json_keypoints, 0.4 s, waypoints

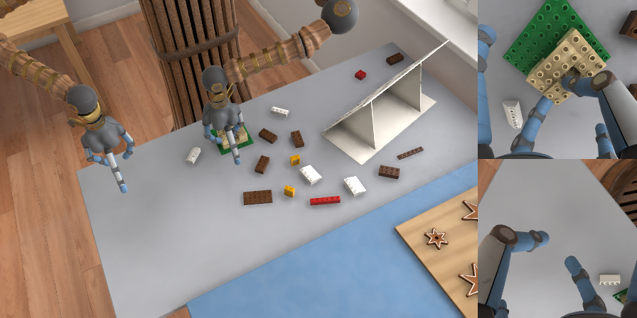R 388 -480 123, 0 0 -100, 5 100 0, 41, tips 0 -30 179, 146 0 157, 0 30 179, -146 0 157. L 429 -105 51, 0 0 -100, 5 100 0, 25, tips 0 22 178, 115 0 177, 0 -23 178, -116 0 177. Base. Camera 1342 -358 1197, -56 18 -81, 42 90 -9
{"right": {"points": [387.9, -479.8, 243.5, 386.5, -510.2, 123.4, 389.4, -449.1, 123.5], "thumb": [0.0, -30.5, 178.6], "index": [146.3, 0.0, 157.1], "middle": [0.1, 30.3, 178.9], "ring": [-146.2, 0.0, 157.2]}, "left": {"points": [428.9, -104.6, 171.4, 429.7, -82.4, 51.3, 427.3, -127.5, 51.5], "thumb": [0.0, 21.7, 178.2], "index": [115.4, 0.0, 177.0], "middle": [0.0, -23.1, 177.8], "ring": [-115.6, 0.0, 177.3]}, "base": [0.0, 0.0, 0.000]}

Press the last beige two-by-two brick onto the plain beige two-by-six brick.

{"right": {"points": [388.1, -479.3, 243.4, 386.6, -509.9, 123.4, 390.0, -448.6, 123.4], "thumb": [0.0, -29.9, 178.7], "index": [146.8, 0.0, 156.5], "middle": [0.1, 30.7, 179.0], "ring": [-146.8, 0.0, 156.5]}, "left": {"points": [429.2, -104.4, 158.3, 429.6, -89.2, 38.2, 428.0, -120.2, 38.3], "thumb": [0.0, 7.9, 170.8], "index": [115.0, 0.0, 177.1], "middle": [-0.1, -3.9, 167.6], "ring": [-116.3, 0.0, 177.0]}, "base": [-0.2, 0.1, 0.000]}
